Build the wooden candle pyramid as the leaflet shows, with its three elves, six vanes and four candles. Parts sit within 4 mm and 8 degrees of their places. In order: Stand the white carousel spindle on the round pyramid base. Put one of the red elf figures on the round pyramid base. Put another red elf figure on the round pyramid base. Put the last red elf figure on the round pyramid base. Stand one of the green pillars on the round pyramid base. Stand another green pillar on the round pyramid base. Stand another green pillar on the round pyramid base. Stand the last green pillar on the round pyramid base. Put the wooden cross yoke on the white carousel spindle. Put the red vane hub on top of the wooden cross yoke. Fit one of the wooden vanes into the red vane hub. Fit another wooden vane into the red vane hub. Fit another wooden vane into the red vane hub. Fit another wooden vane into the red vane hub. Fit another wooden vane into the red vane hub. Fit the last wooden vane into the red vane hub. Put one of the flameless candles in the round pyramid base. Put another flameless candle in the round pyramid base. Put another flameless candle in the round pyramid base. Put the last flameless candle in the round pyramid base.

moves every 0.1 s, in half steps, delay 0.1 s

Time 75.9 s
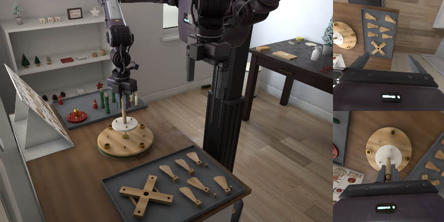C530 R457646502500600500590500457015e439547567 L525583420500600500556500417110e592496453

R501500502
R502504499
R504508499
R503510501
R501510502
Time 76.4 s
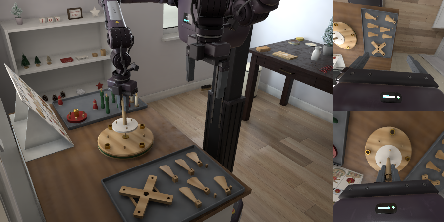C530 R457648501500600501590500457015e440548566 L525583420500600500556500417110e592496453

R499508503
R501508504
R501510504
R501510502
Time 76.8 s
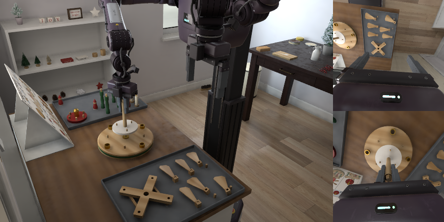C530 R457650501500600500590500457015e440549565 L525583420500600500556500417110e592496453

R501510502
R501510504
R501508504
R501508502
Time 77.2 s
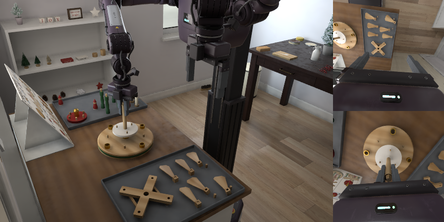C530 R457653501500600500590500457015e440551565 L525583420500600500556500417110e592496453

R501510502
R501510504
R501510504
R501510502
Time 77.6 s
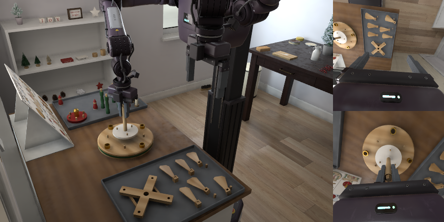C530 R457655501500600500590500457015e440552565 L525583420500600500556500417110e592496453

R501508502
R501508504
R501510504
R500510504
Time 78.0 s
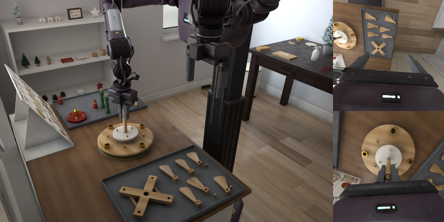C530 R457658501500600501590500457015e441553564 L525583420500600500556500417110e592496453

R501510502
R501510502e506502487
R501508504
R501508502
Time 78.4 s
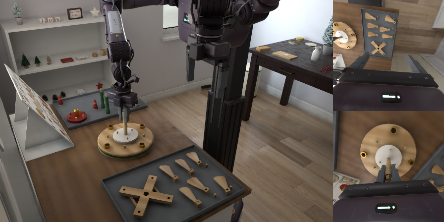C530 R457661501500600501590500457015e441554563 L525583420500600500556500417110e592496453

hold
hold
hold
R501498502
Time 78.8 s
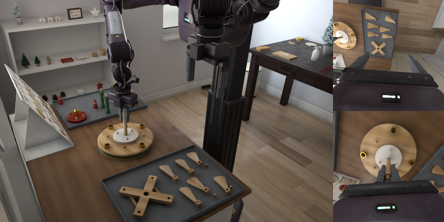C530 R457661501500600501590500457015e441555563 L525583420500600500556500417110e592496453

hold
hold
hold
R501500502500500500513 L501498504
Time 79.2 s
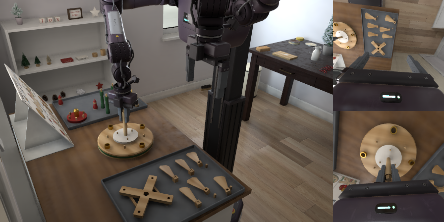C530 R457661501500600501590500457015e441554563 L525583420500600500556500417110e592496453

hold
hold
hold
hold
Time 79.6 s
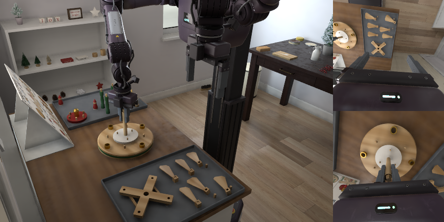C530 R457661501500600501590500457022e442555563 L525583420500600500556500417110e592496453

hold
hold
hold
R500474504
R500448504
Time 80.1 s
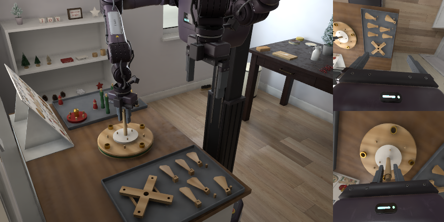C530 R457660501500600501590500457028e442555563 L525583420500600500556500417110e592496453

R500424506
R501414515500494500508
R500438534504480499500e490456523
R499472554507470497500e490468525
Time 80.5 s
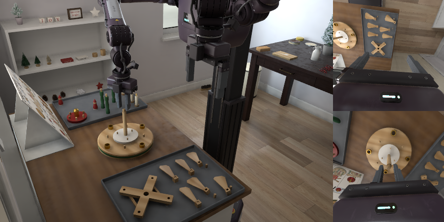C530 R457643504500600502593500463028e438544568 L525583420500600500556500417110e592496453

R498496563507466497500
R497510565507464497500
R496516563508462499500
R496518563508462499500
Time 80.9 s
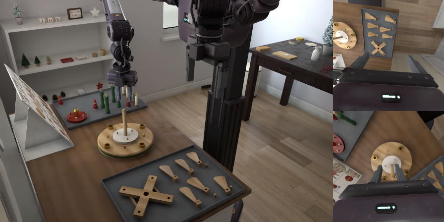C530 R456645518501600508600500490036e436542575 L525583420500600500556500417110e592496453

R496518563506464500500
R496518563507464502500
R494520564509464501500e497490514
R494520564507464502500e499492513
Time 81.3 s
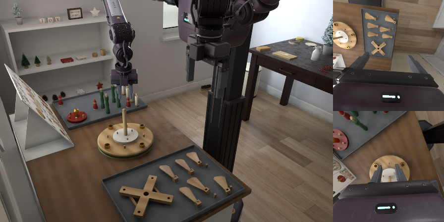C530 R455649531497599513598500519036e435541581 L525583420500600500556500417110e592496453

R496518562507464502500
R496518563507464502500
R494518564508464503500
R494520564506464504500e497512525
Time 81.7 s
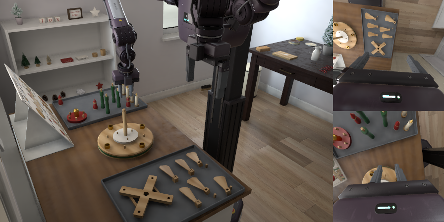C530 R453653543492598517591500542036e434540585 L525583420500600500556500417110e592496453

R494520562506464504500e495520536
R496518562506464504500e496520534
R494518562506464504500e496522540
R493520560506464504500e497526548
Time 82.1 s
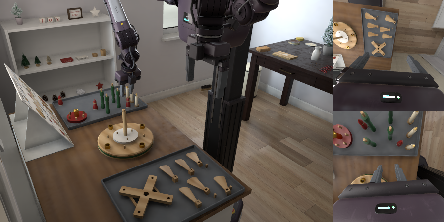C530 R452658558483597518573500569036e433544595 L525583420500600500556500417110e592496453

R495520560505464507500e502532555
R495520560503464507500e508534566
R495520560504464505500e513534574
R495522555504466505500e517534579
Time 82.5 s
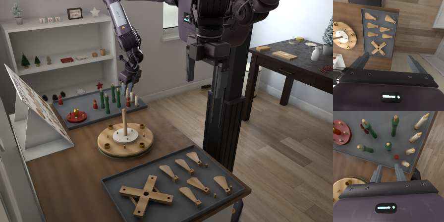C530 R450663571474595515551500586036e434551610 L525583420500600500556500417110e592496453

R496522546502472506500e521530573
R496522536500478506500e521522561
R498522522501486504500e513518536
R500522511501494502500e509518518
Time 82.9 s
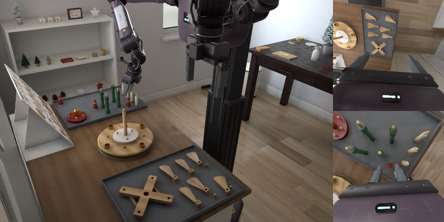C530 R449667579469594512536500593036e437556621 L525583420500600500556500417110e592496453

R501514502
hold
hold
hold
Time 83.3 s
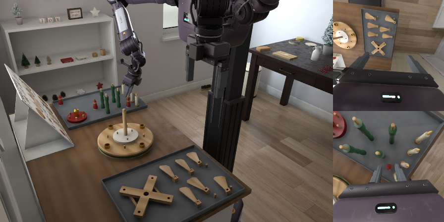C530 R449670579468594512534500594036e438558624 L525583420500600500556500417110e591496453

R501498504
hold
R503508501500498500500
R504526499e503522497
R504538500e507532502
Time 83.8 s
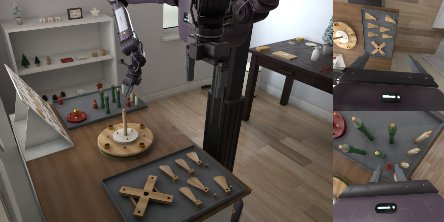C530 R449670579468594511534500594036e439559624 L525583420500600500556500417110e591496453

R504540500e509534501
R503534501e509528501
R501526502
R501514502
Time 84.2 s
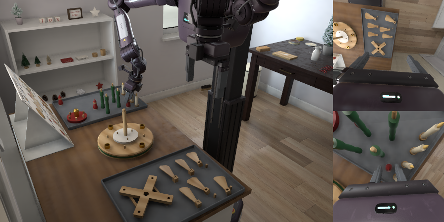C530 R449680579468594512534500594036e440566624 L525583420500600500556500417110e591496453

hold
R503500501
R503500501500500500464
hold
hold
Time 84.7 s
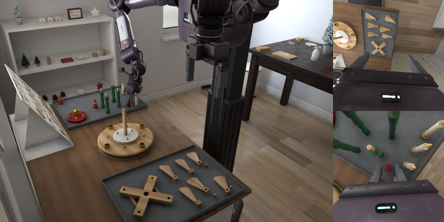C530 R449681579468594511534500594036e440567624 L525583420500600500556500417110e591496453

R501498502
hold
hold
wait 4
R502500499
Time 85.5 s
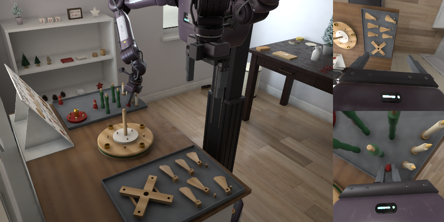C530 R449681579468594511534500594017e440567624 L525583420500600500556500417110e591496453

hold
hold
hold
R501478502
R504456499
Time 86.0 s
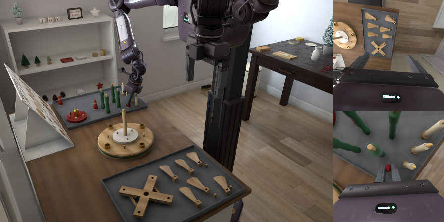C530 R449681579468594511534500594017e440567623 L525583420500600500556500417110e591496453

R516444481
R531446463
R543458439501502502500e476520402
R556470421503504501500e471518355
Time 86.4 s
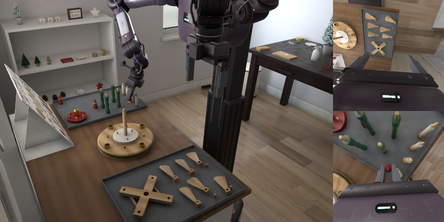C530 R454669573468594511534500594017e438567615 L525583421500600500556500417110e591496453

R559476413e482502327
R559478413501504502500e497484328
R555478413e514470341
R548478411500504500500e528460359
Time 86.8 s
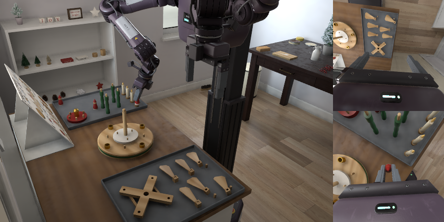C530 R467664554468594512536500593017e437564578 L524584420500600500556500417110e592496453

R535478407e535446378
R523478403499502498500e543438394
R507478399499504498500e544434413
R493478398e545436427
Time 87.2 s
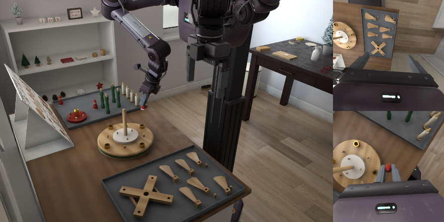C530 R473659535468594513538500593017e444555558 L525583420500600500556500417110e592496453

R480478403500502500500e538456449
R470478404500504500500e530480465
R465480406e527494470
R461482408498502501500e533500468 Le492500497
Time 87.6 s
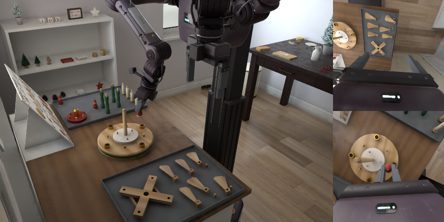C530 R469654509469594515541499591017e455545544 L525583420500600500556500417110e592496453

R462494410498502501500e539510462
R467512418498502501500e545528461
R479538450e536546471
R491556486e521552488
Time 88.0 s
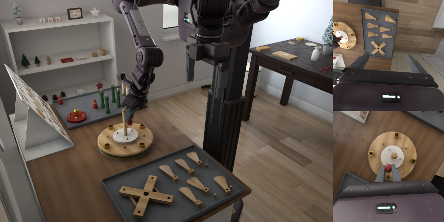C530 R461655490469594515543499590017e463550537 L525583420500600500556500417110e592496453

R493552509e506548500
R494536517e495538510
R495524521e493528509
R496516519
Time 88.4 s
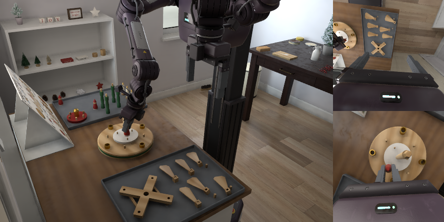C530 R460665490469594515542500591017e463557538 L525583420500600500556500417110e592496453

R498508511
R502502506
hold
hold
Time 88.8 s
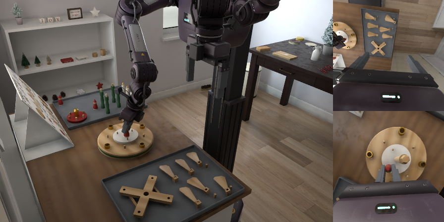C530 R459667492469594515542500591017e462559539 L525583420500600500556500417110e592496453

hold
hold
R500498504
R500498504
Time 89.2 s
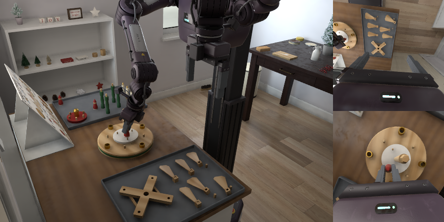C530 R459667493469594515542500591017e462559539 L525583420500600500556500417110e592496453

R500498504
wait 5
R501500504
R503504503
R503508503
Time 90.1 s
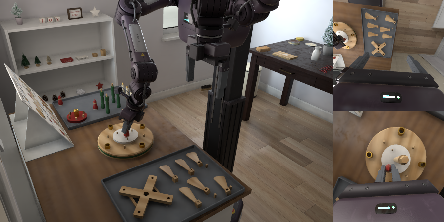C530 R459668493469594515543500591017e462559539 L525583420500600500556500417110e592496453

R503510503
R501510504
R501508504
R501508504
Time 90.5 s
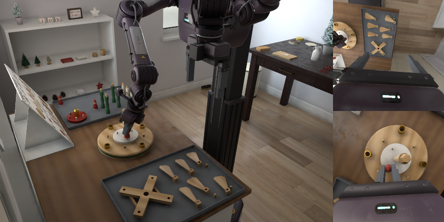C530 R459670493469594515543500591017e463561539 L525583420500600500556500417110e592496453

R501510504e506520500
R501510502e504524505
R499506503
hold
